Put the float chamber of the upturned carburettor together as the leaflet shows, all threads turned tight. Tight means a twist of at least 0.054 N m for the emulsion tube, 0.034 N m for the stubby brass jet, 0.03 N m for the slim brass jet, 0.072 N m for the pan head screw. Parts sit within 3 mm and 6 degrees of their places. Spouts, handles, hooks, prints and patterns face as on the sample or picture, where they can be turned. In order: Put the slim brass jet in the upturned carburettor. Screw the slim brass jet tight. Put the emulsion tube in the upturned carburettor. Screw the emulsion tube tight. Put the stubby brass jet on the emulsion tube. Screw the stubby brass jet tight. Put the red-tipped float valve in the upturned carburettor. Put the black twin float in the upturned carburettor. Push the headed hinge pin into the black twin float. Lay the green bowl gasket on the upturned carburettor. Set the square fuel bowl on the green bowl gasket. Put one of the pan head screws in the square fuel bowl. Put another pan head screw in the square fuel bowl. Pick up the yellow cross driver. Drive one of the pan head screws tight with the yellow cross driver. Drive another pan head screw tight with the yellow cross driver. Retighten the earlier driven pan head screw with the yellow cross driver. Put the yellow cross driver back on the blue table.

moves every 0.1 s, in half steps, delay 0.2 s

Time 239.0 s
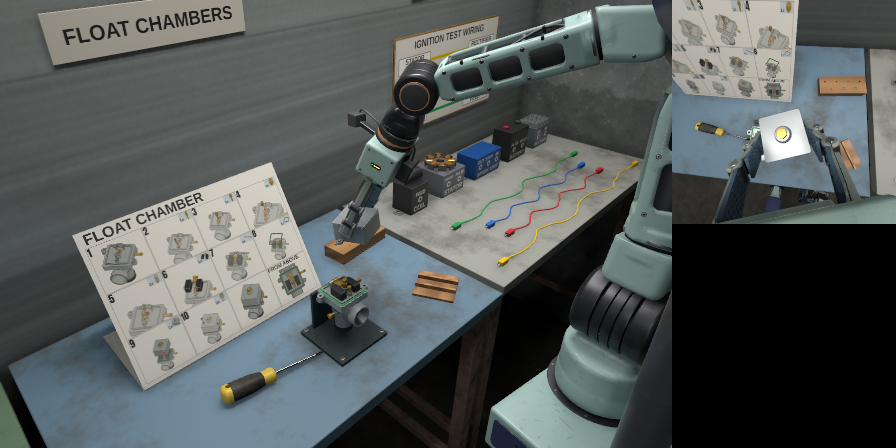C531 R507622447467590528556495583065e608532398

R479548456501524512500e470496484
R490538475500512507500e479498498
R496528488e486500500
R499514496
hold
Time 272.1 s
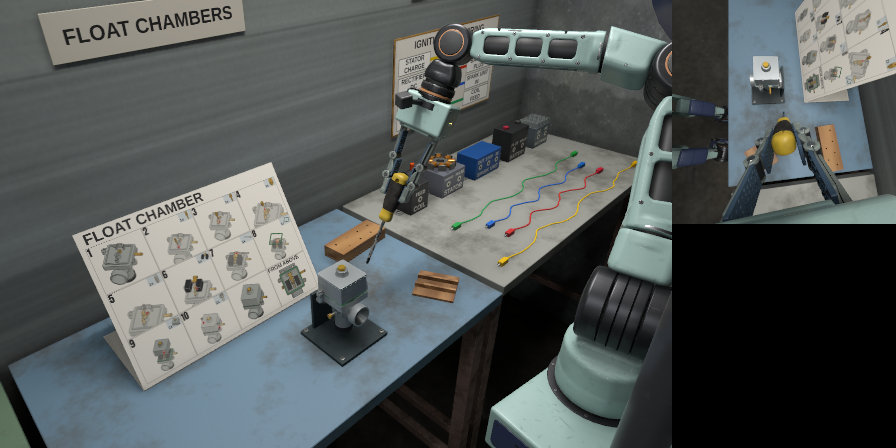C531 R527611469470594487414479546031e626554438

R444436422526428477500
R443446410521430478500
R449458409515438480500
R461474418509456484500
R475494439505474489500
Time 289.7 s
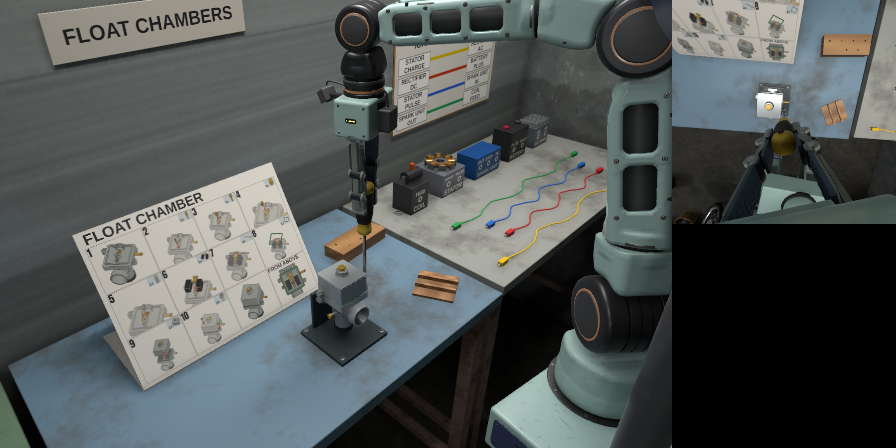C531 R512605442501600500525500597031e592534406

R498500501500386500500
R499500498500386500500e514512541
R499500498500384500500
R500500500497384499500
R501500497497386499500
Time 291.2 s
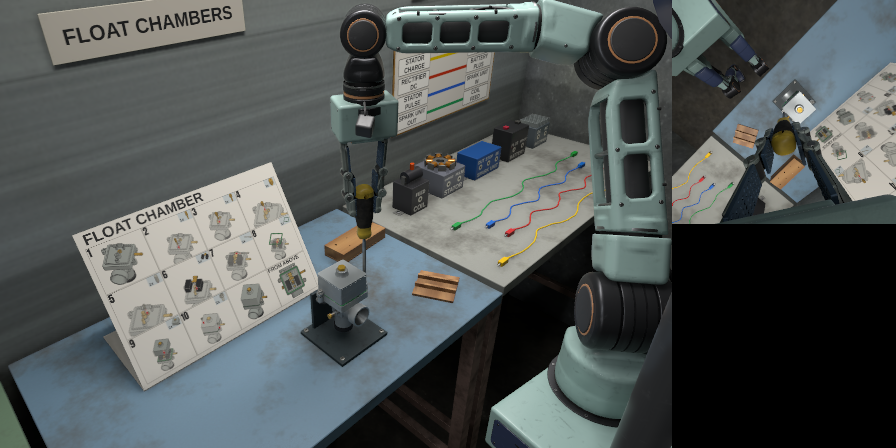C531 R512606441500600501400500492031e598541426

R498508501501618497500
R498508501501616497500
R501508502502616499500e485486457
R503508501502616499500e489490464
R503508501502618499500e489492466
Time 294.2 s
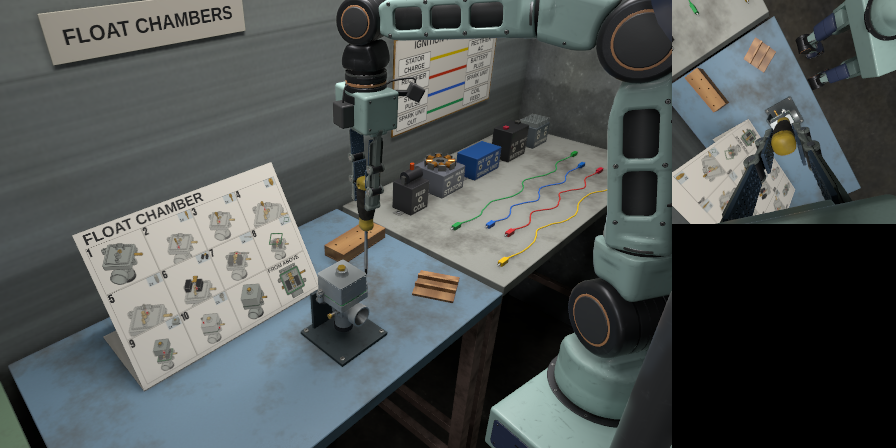C531 R513600441500600500566500425031e590533399

R478472493499384498500
R468480488499384498500
R459488487498386501500
R453494484498386501500e476518553
R449500482500386500500e469524558
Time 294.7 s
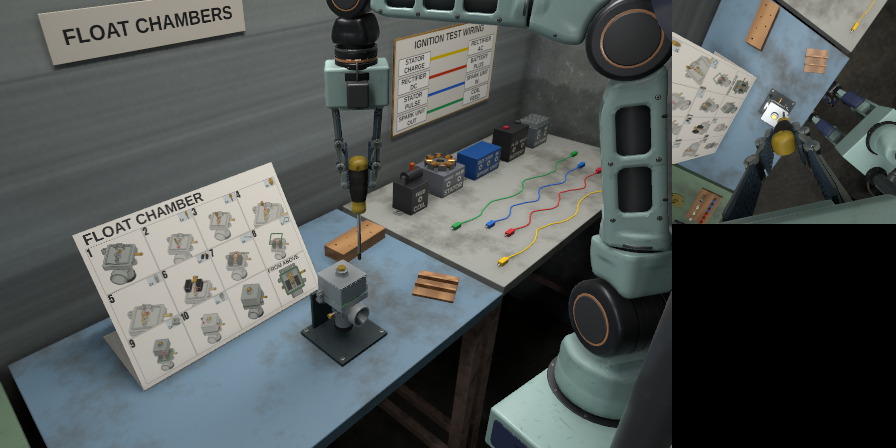C531 R507592440501600499597499523031e586535408

R447508483500384500500e464528554
R451514485498386501500e465528548
R462520487498386501500e473526543
R472526490498384501500e483524539
R484530491498386501500e493522539
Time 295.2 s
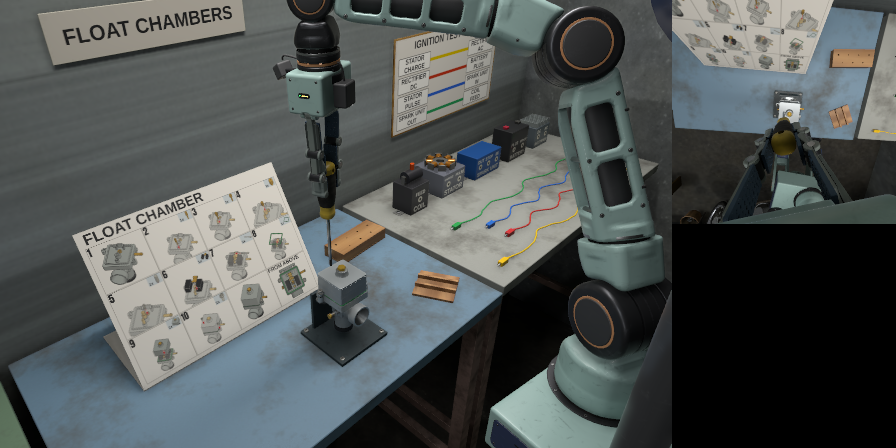C531 R494594435501600500525500597031e577542422

R495530496498388501500e500522539
R500526500498386501500e504524538
R500520500500386500500e501526540
R500516500500384500500
R501514502500384500500
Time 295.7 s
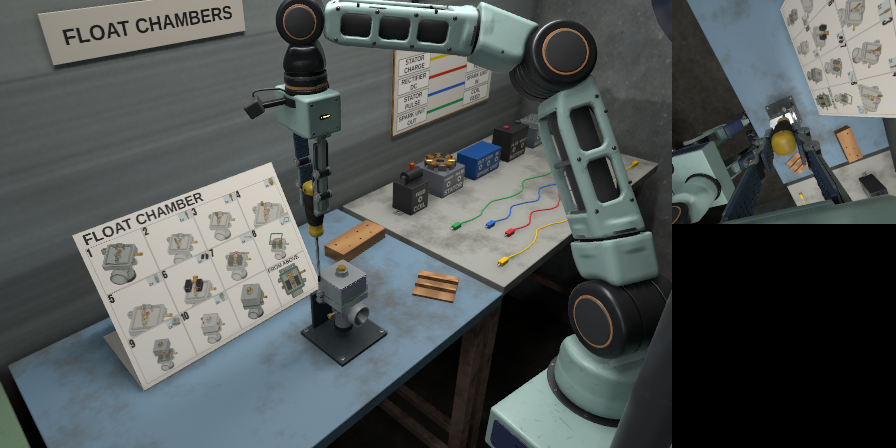C531 R491601434500600500426500568031e577549433

R503512501500386500500
R501510497499394498500e493536539
R499510498499434498500
R498510501500476500500
R502508499
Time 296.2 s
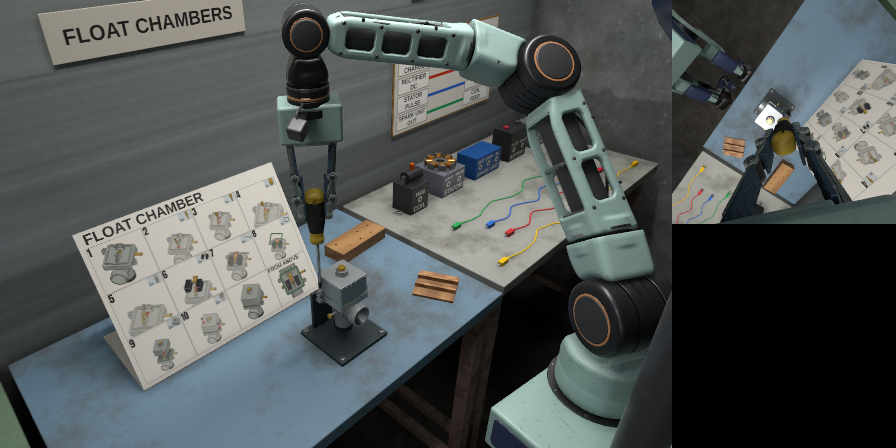C531 R491605434500600501404500473031e576557442

R500510500500508500500
R498510501499550498500
R497510502499592498500
R500510500500612500500e509470467
R502510499500616500500e511472466
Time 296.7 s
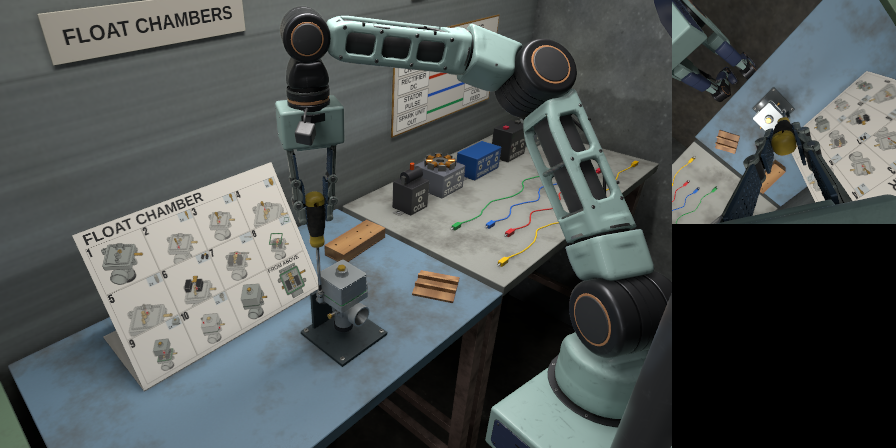C531 R491605434500600500400500493031e576554439

R503510501500618500500e508472463
R503510501499618498500e506472462
R502510503499618498500e501474463
R501510504501618497500e497478463
R499510503501618497500e493482466
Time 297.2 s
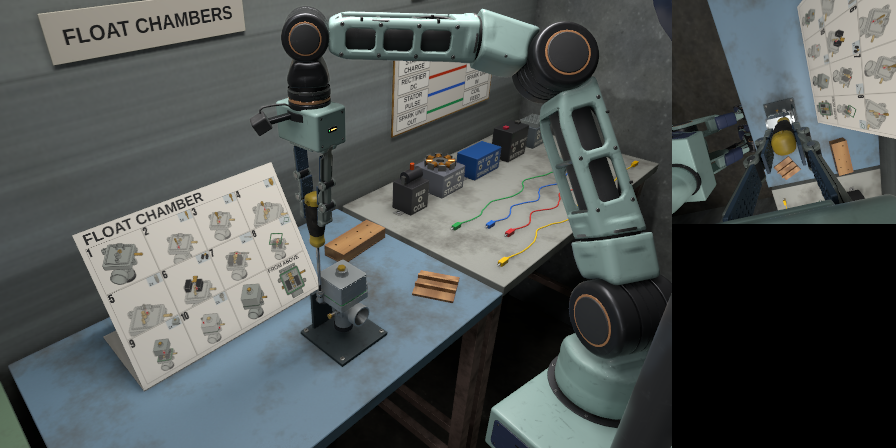C531 R491605434500600500446500584031e579546429

R499510503501618497500e493484466
R498510501501616497500e493486466
R499512498502618499500e496486466
R501512497502618499500e499486467
R503512501502618499500e500486471
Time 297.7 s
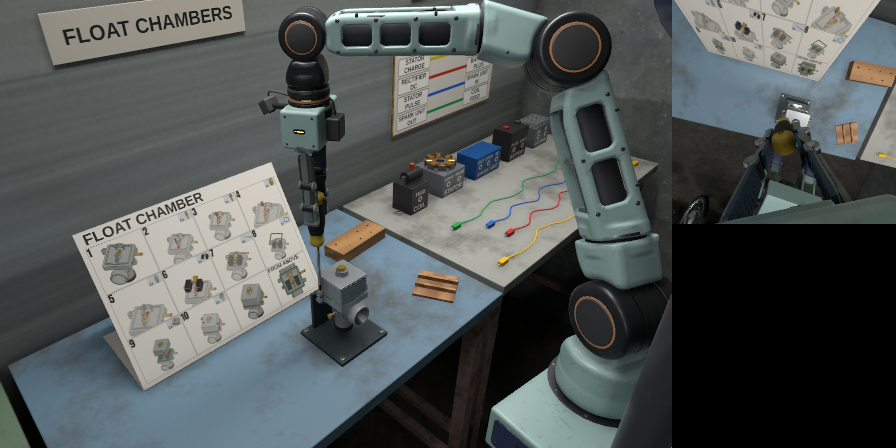C531 R491606434500600499549501587031e577541420

R503512501501618497500e499488474
R503512501501618497500e497492475
R502512499501618497500e496494476
R502512499501618497500e495496479
R500512500501618497500e494496485
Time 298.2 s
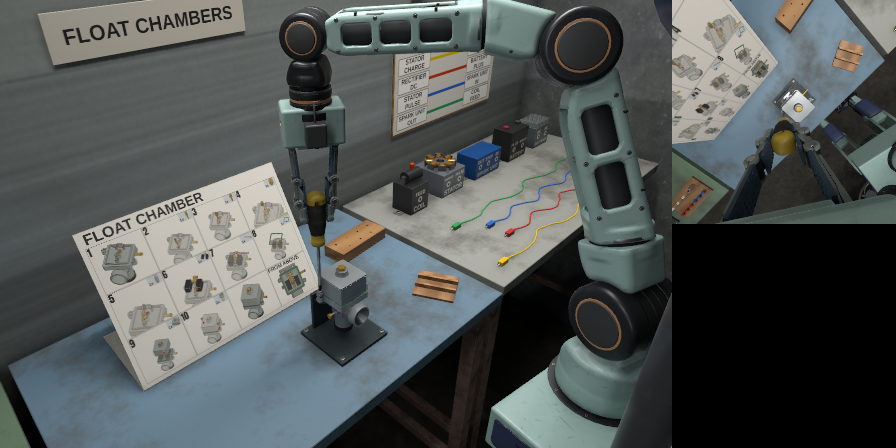C531 R491606434499600499600501497031e577538412

R500512500499618498500e494498485
R500512500499618498500e493498486
R500512500499610498500e494498487
R500512500501568497500
R500512500499528498500
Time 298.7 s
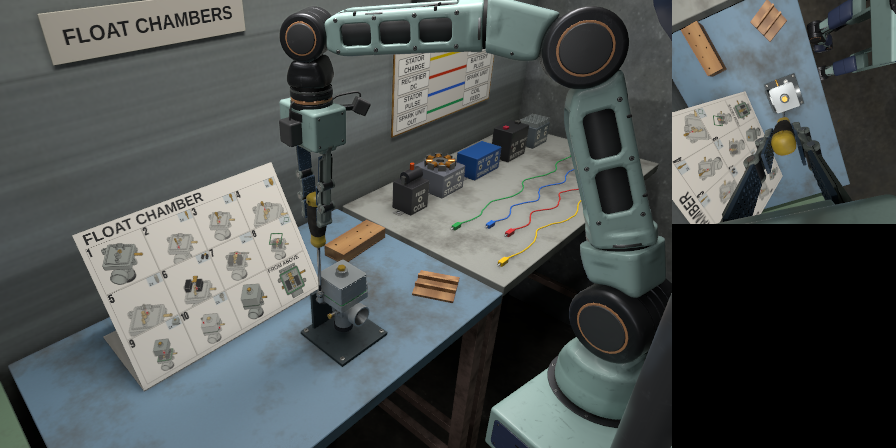C531 R491606434499600500544501410031e576537408

hold
R501512502499502498500
R500510500
R500500500
R500490500499494498500
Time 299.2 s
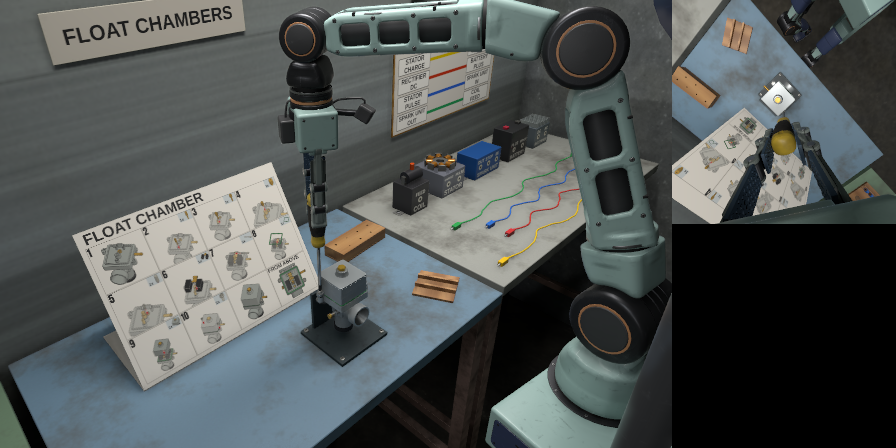C531 R491606434499600500525501403031e576537407

R501488502499454498500
R501492502500410500500
R501498502500390500500
R501500502500384500500e505504521
R501500502499384498500
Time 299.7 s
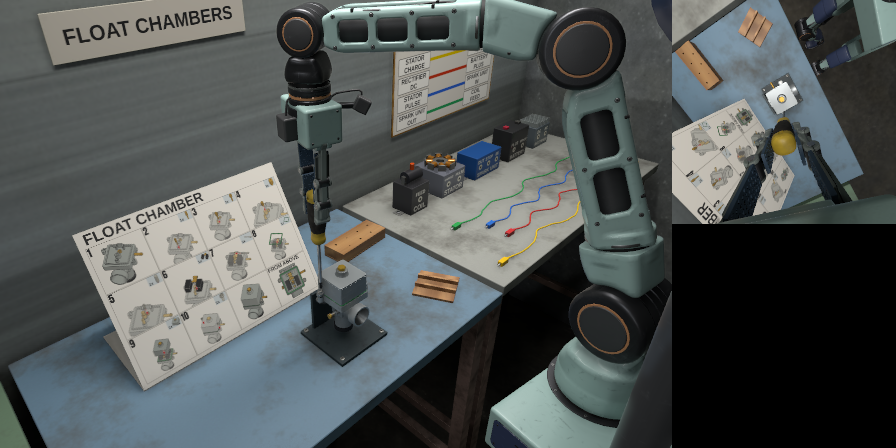C531 R491604434500600500565500424031e576538409

R501500502497386499500
R500500500498386501500
R500500500500386500500
R498500501500384500500e502510530
R498500501499386498500
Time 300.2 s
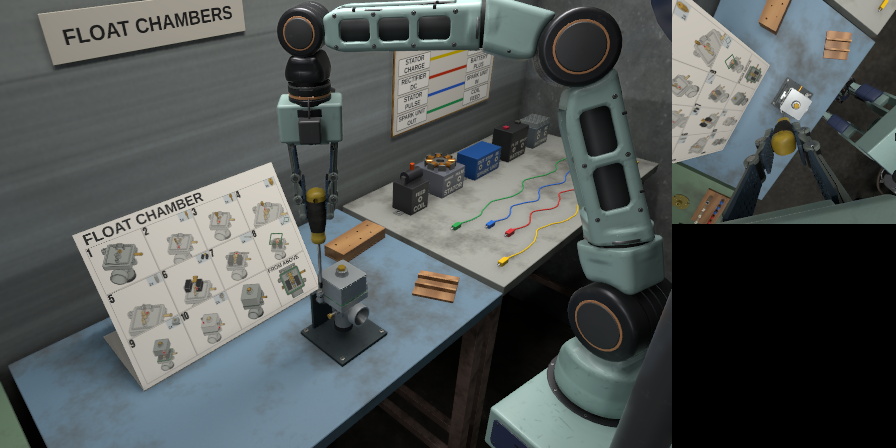C531 R492604434500600500597500523031e577539414

R499500503497384499500
R498500501498384501500
R498500501500386500500e503516532
R499500498500384500500
R497500499500386500500
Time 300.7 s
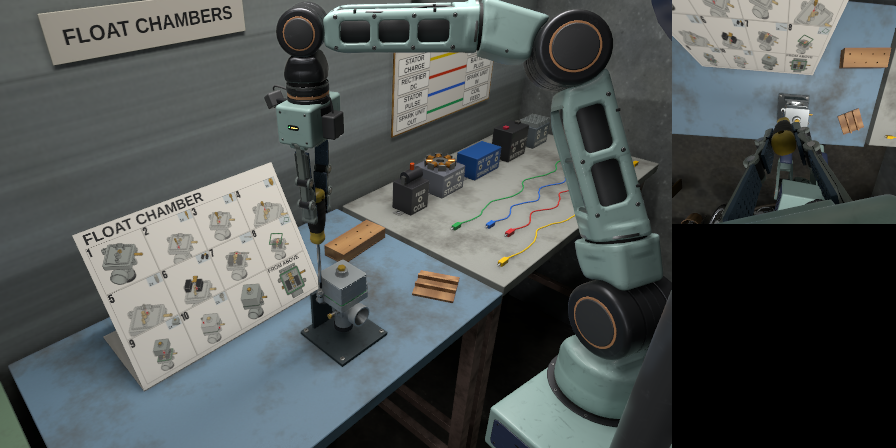C531 R491604434501600500525500597031e577543423

R499500498500386500500e499522537
R499502498499386498500
R500502500497386499500
R499500498498386501500e498528540
R502500499500384500500
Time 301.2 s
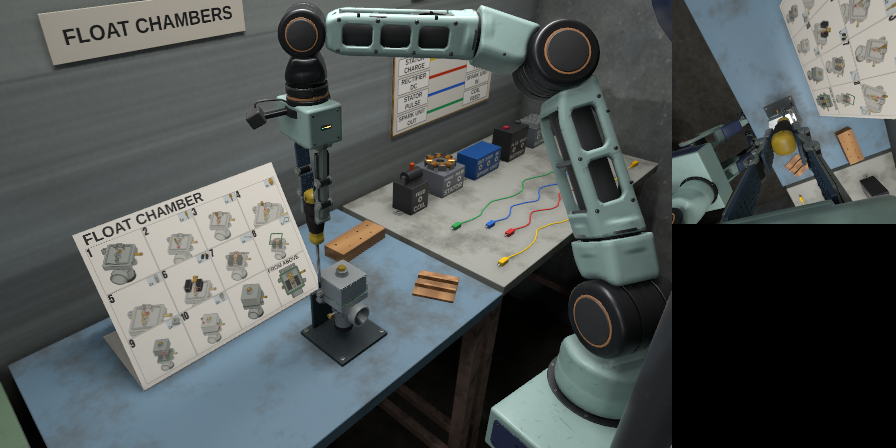C531 R491604434501600501426500568031e577549433

R499500498500384500500
R499500498499392498500
R500506500500436500500e493522525
R500510500500478500500
R502510499500496500500
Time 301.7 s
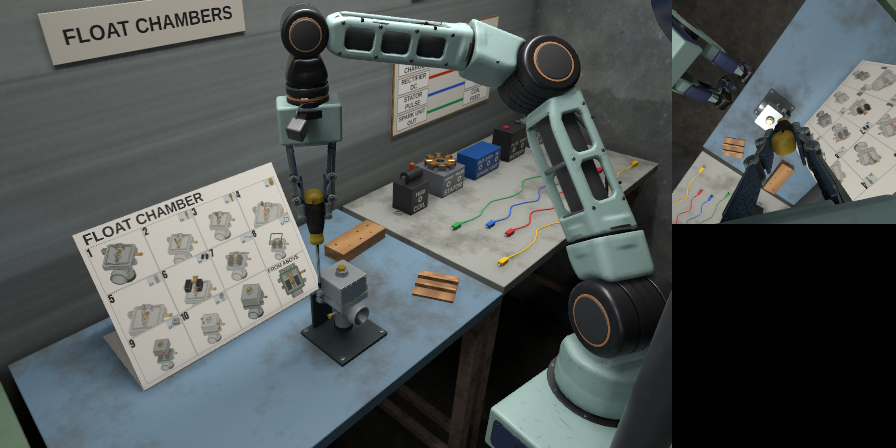C531 R491604434500600501404500473031e576556441

R500508500500508500500
R500506500500548500500
R499506503500592500500
R500506500500612500500e506470467
R499508503502616499500
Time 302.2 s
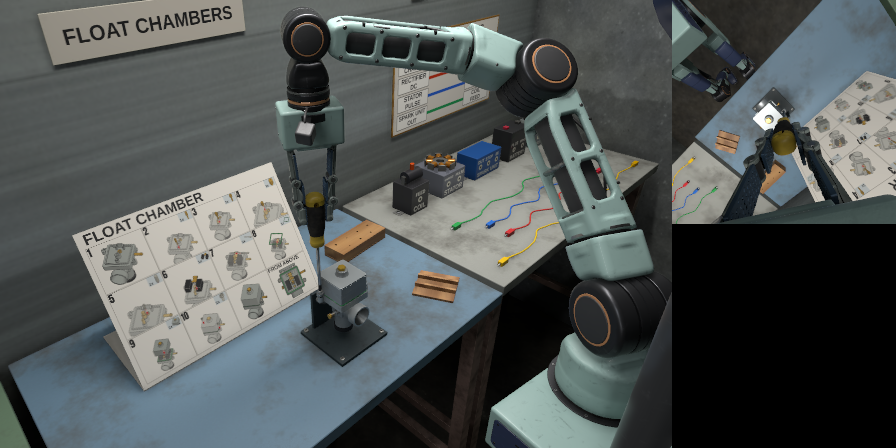C531 R491606434500600501400500492031e577553439

R499508503502616499500
R501508502502618499500e503474462
R501508502502618499500e501476463
R501508502502618499500e500478461
R501508502502618499500e498480462
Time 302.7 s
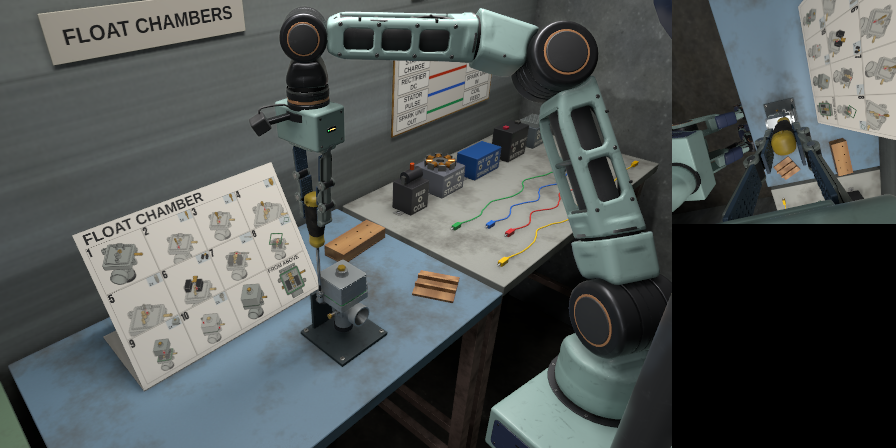C531 R491606434500600500446500584031e578546429

R501508502502618499500e497482463
R501508502501618497500e496484466
R503508501501618497500e497486468
R503508501502616499500e498486470
R502508499502616499500e497488471
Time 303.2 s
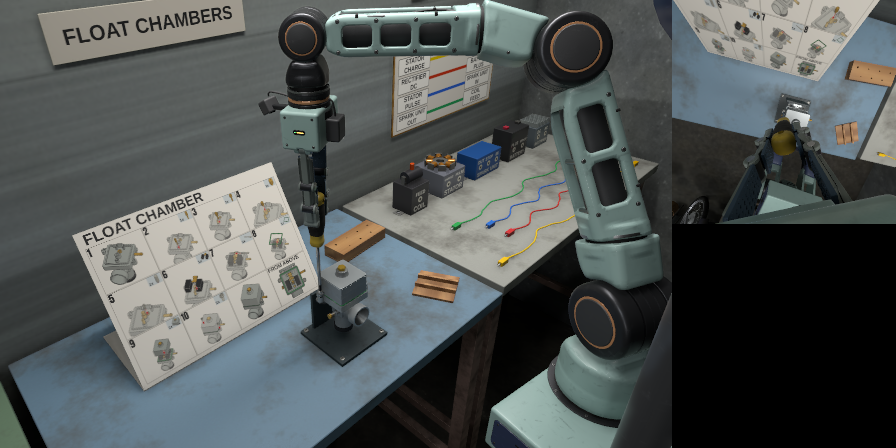C531 R491606434500600499550501587031e578541419

R502508499501618497500e495492475
R500508500501618497500
R502508499501616497500
R502508499501616497500
R502508499501618497500
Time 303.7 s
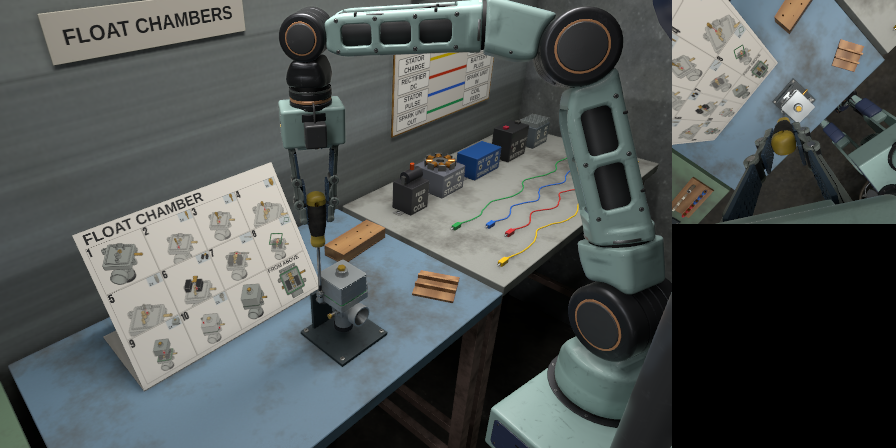C531 R491606434499600499600501497031e577538412

R500508500501618497500
R500508500501618497500e496498491
R500508500499610498500
R500508500499568498500
R502508499501526497500
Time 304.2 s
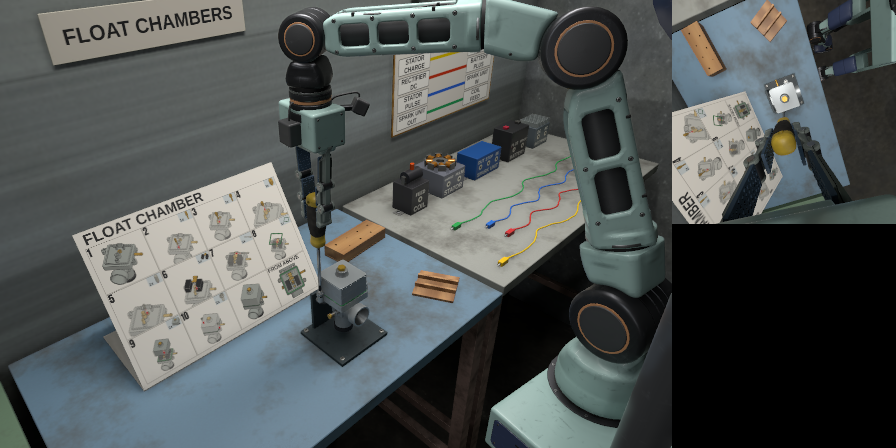C531 R491606434499600500544501410031e576537408

hold
R501508502499502498500
R501506502
R500498500
R502490499499494498500
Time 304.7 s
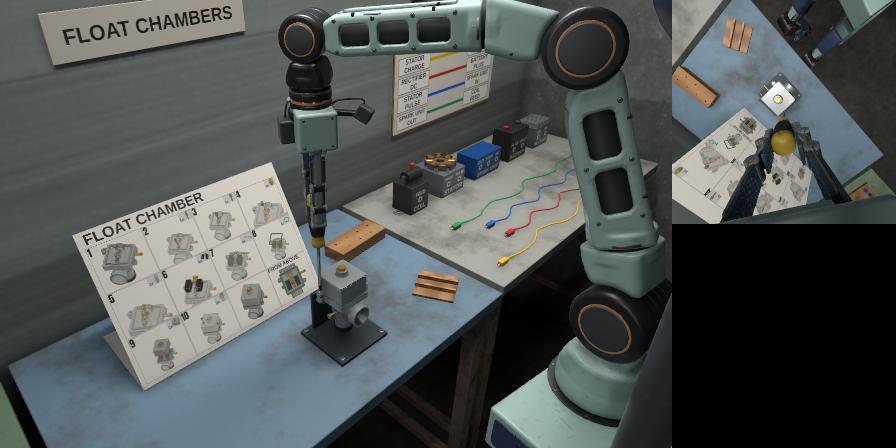C531 R491606434499600500525500403031e576537407

R502488499499452498500
R501494502500408500500
R501500502500390500500
R501500502498386501500e506504520
R501498502498386501500
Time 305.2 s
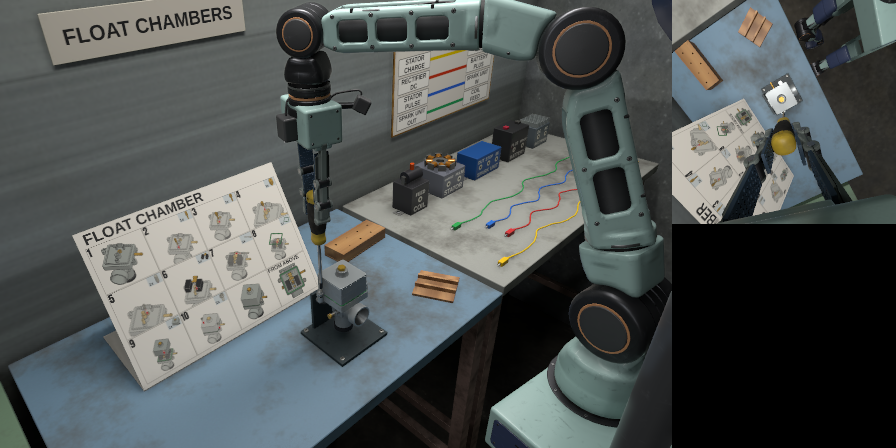C531 R491604434500600500566500425031e576538409

R501500502500384500500
R498500501500386500500
R498500501499386498500e502510528
R499500503499384498500
R501500502498384501500
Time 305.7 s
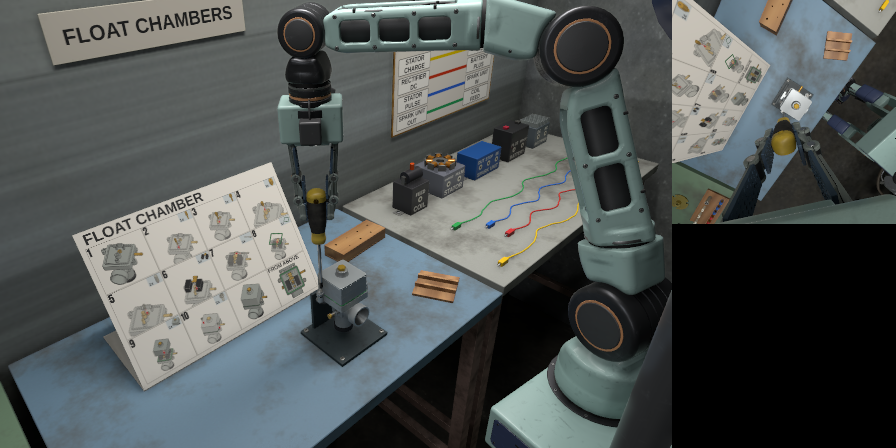C531 R491604434500600500598500522031e577539415

R500500500498386501500e505512528
R497500499500386500500
R498500501500386500500
R499500498499384498500e501518536
R500500500500386500500
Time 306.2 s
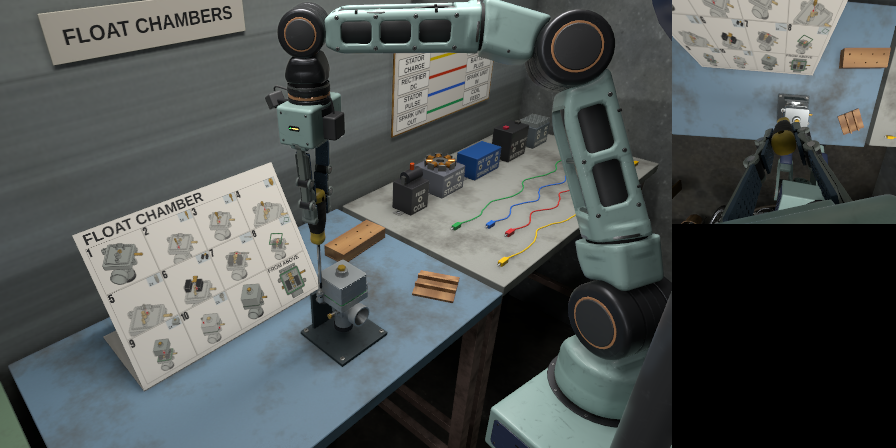C531 R491604434501600500526500597031e578542422

R498500501500386500500
R499500498499384498500e497524538
R498500497499384498500
R497500499497386499500
R500500500498386501500e497532541
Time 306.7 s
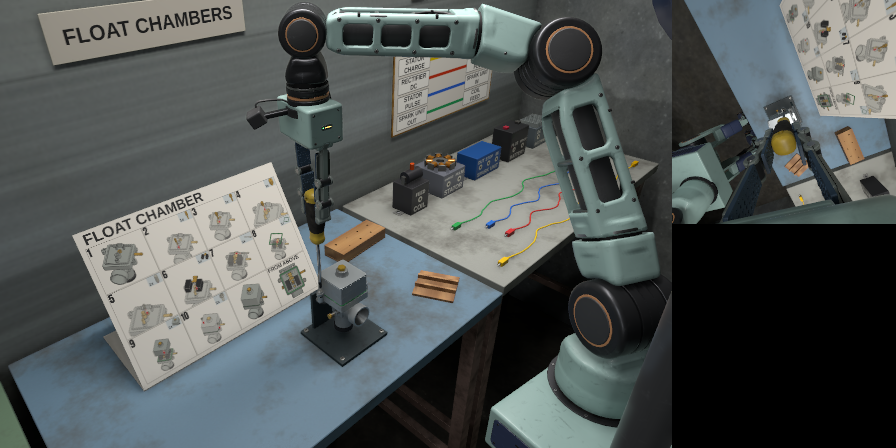C531 R491604434501600501426500567031e577548432

R500500500500386500500
R501502497500392500500
R499506496500432500500
R500510500
R500510500
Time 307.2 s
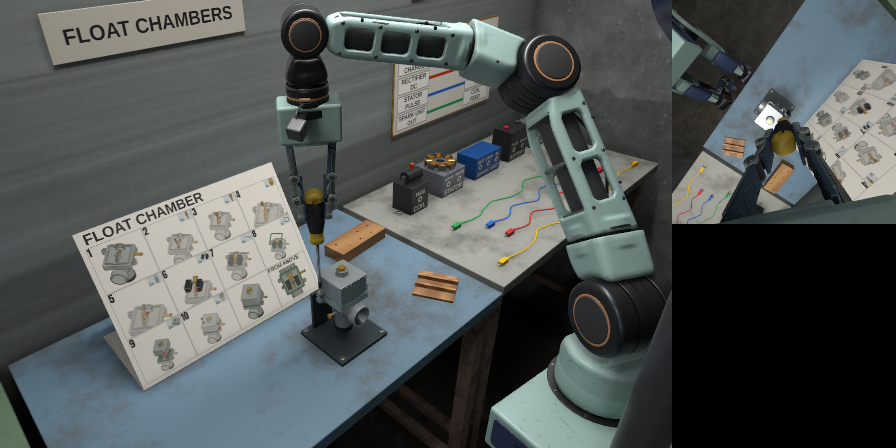C531 R491605434500600501404500472031e576555441

R500508500500508500500
R501506502500548500500e504492492
R499506503500592500500
R499508503500612500500
R498508501502618499500e504470463
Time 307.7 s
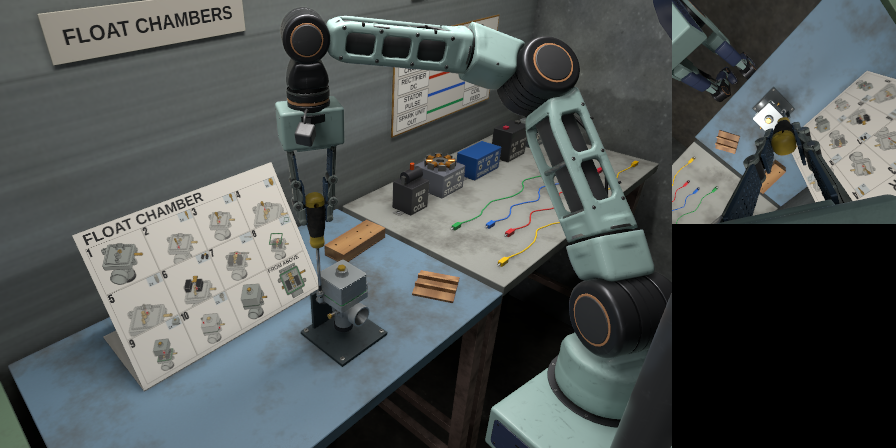C531 R491606434500600501400500492031e577553439

R500508500502616499500e502474464
R501508502500616500500
R501508502500618500500
R501508502502618499500
R500508500501618497500e496482466
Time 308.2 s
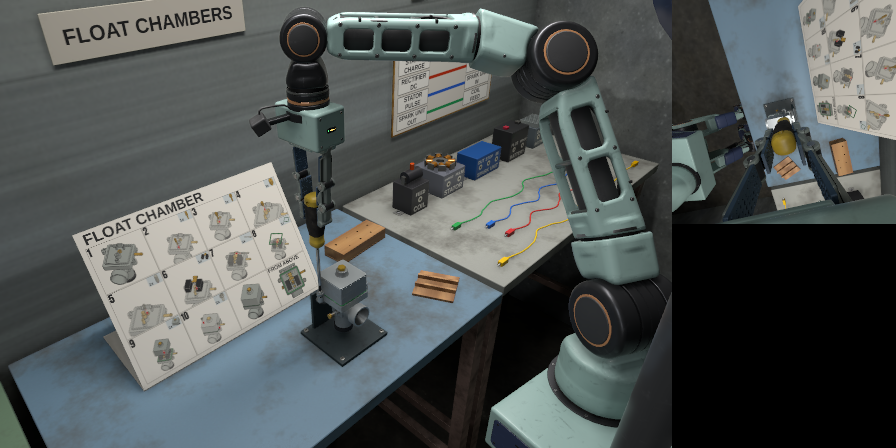C531 R491606434500600500446500584031e578545428

R501508502501618497500e497486471
R501508502502618499500e497486468
R503508501502618499500e497486468
R503508501502618499500e496488469
R502508499501616497500e495488472
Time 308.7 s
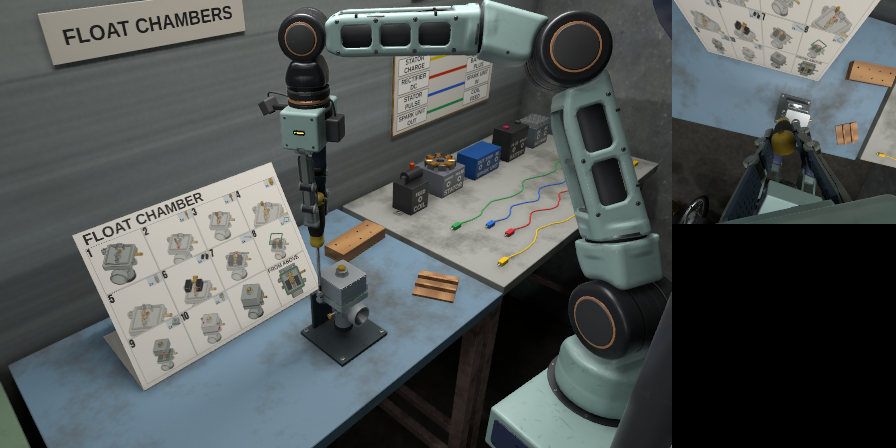C531 R491606434500600499550501587031e578541419

R502508499501618497500e495490475
R502508499501618497500e494492477
R502508499501616497500e495494479
R502508499501618497500e494496480
R502508499501618497500e495496482
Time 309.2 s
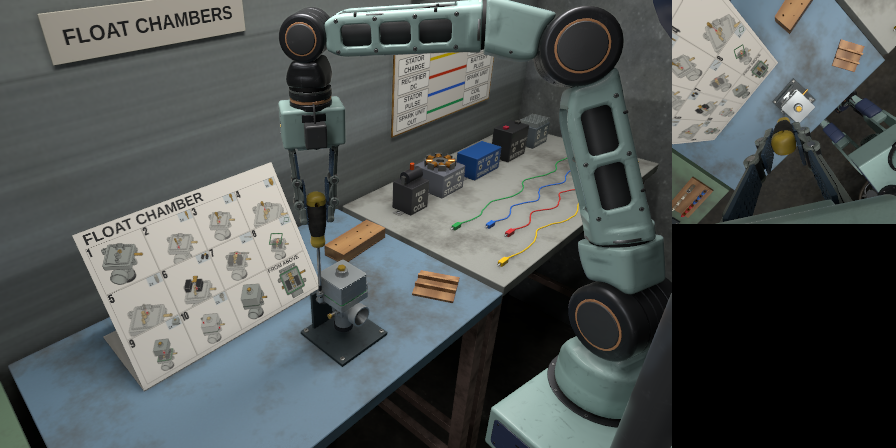C531 R491606434499600499600501497031e577538412

R500508500501616497500e494496485
R500508500499618498500e494498487
R500508500499610498500
R500508500501570497500
R501508497501526497500
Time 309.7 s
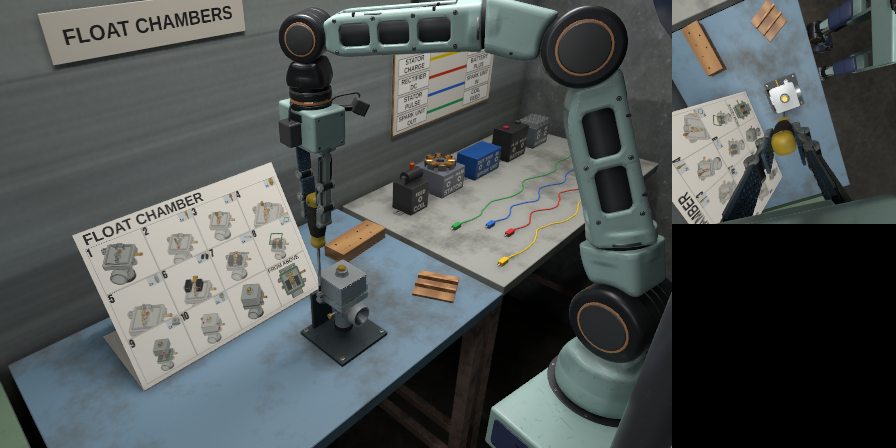C531 R491606434499600500544500410031e576537408

hold
hold
R501498502
R501490502499494498500
R503488501499452498500
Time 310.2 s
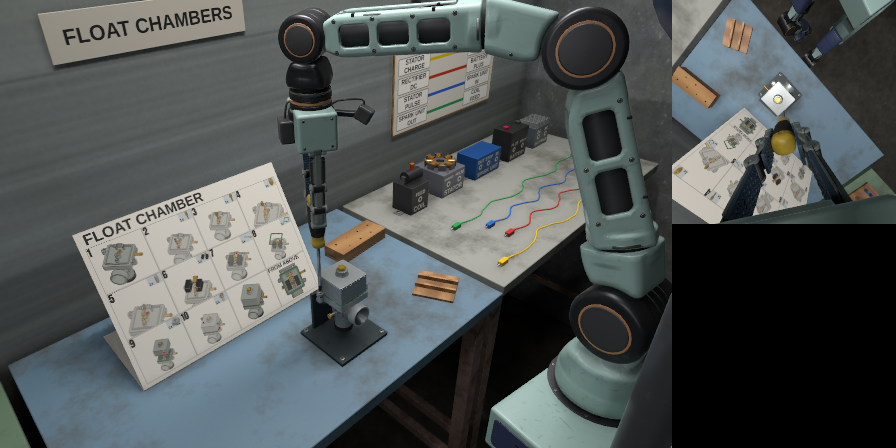C531 R491606434499600500525501403031e576537407

R500494500500408500500
R500500500500390500500
R501500502498386501500e506504520
R501500502498386501500
R501500502499384498500
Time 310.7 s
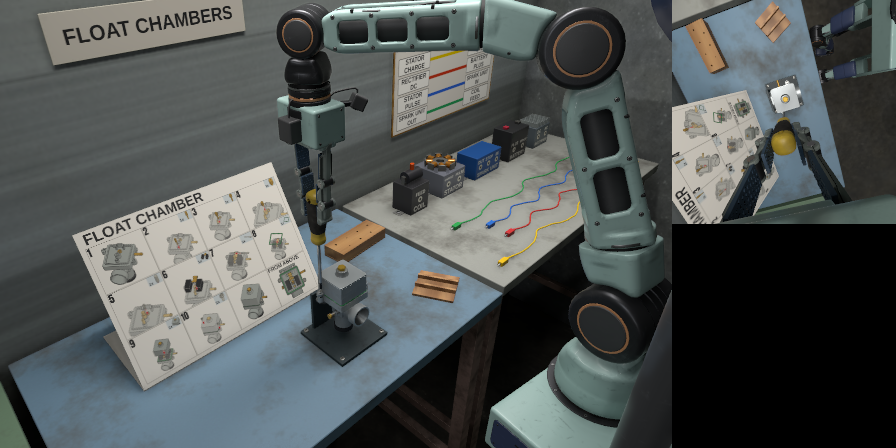C531 R491604434500600500580500440031e576538410

R500500500500384500500
R498500501500384500500e504508524
R499500503500384500500
R498500501499386498500
R500500500499388498500
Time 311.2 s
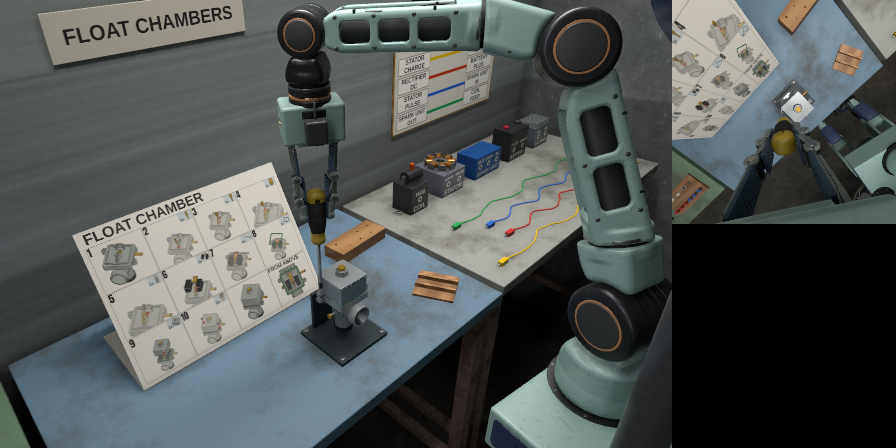C531 R492604434500600500590500544031e577540416

R498500501498386501500e504514534
R498500501498384501500
R498500501500384500500
R499500498500386500500e499518534
R499500498499386498500
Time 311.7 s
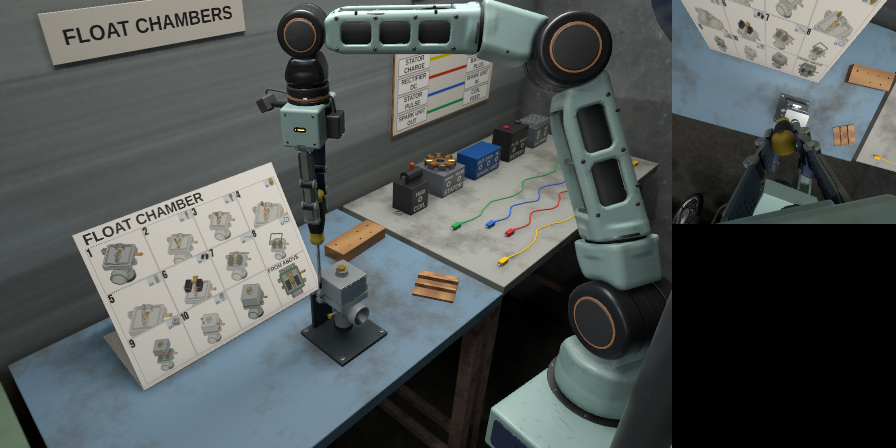C531 R491605435500600500504500600031e578543424

R500500500499386498500
R499500498500384500500e498524540
R499500498500386500500
R500500500497386499500
R499500498497386499500
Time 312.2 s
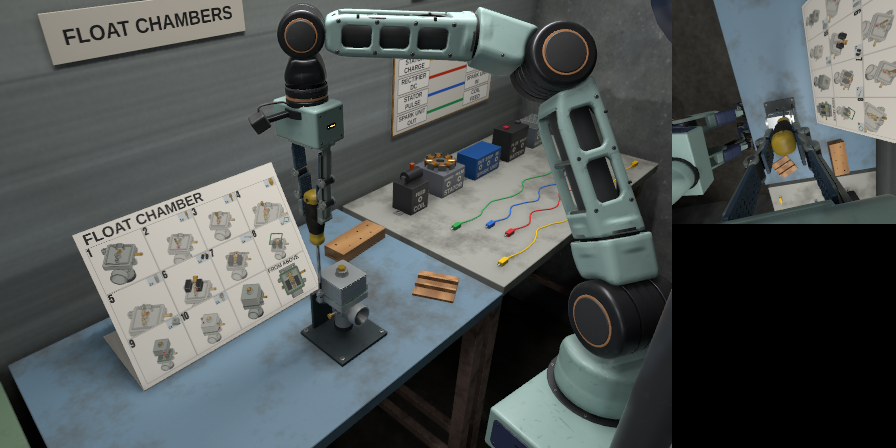C531 R491604434500600501413500550031e577550434

R501500497500392500500e493532536
R500506500500432500500
R500510500500476500500
R500510500
R502508499500508500500
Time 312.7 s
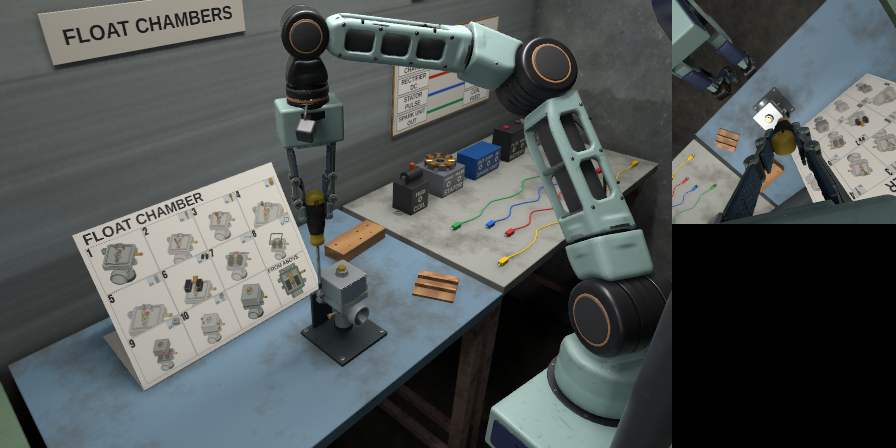C531 R491605434500600501405500469031e576556442

R500506500500550500500
R498506501500592500500
R498508501500612500500e505472465
R499508503500616500500e505474465
R501508502500616500500e504472463
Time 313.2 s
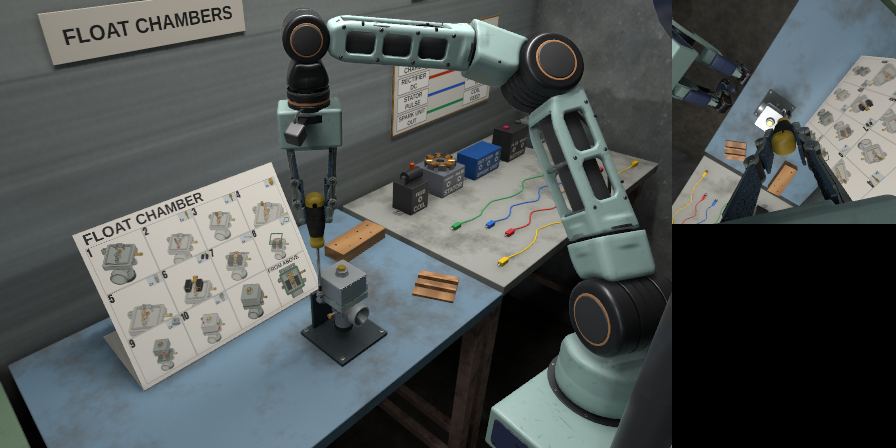C531 R491606434500600501401500514031e577551436

R501508502502618499500e503472462
R500508500502618499500e499474460
R501508502502618499500e497478461
R501508502502618499500e498482462
R501508502501618497500e498482465
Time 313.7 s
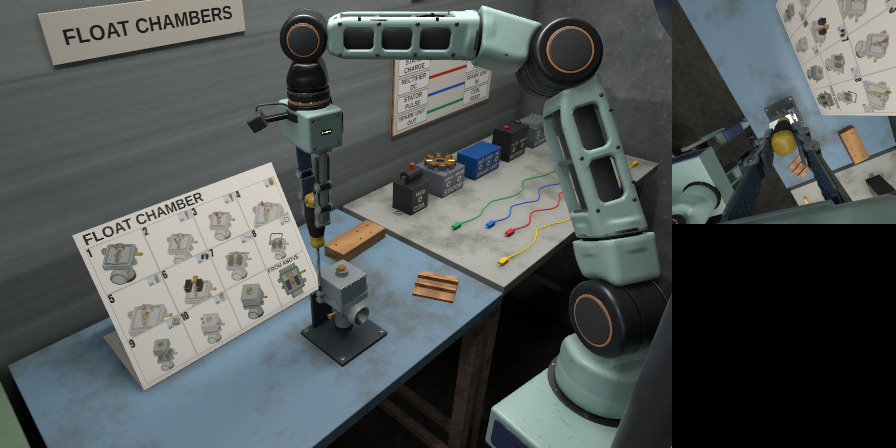C531 R491606434500600500465500594031e578544426

R501508502501616497500e496484466
R503508501502616499500e497486468
R503508501502618499500e497490471
R503508501501618497500e496490473
R500508500501618497500e495490475
